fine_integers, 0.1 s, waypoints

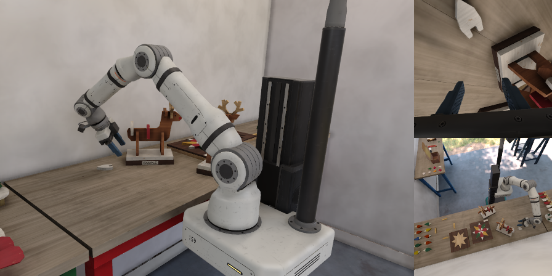R 87 -606 102, -57 5 -82, -60 -71 38, 61. Base. Camera 674 514 490, -67 -70 -26, -73 68 5
8703,-60621,10212,26092,-10955,-8453,6115,0,0,0

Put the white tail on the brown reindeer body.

10775,-63014,8986,27734,-9288,-8623,6115,-4,-4,-3
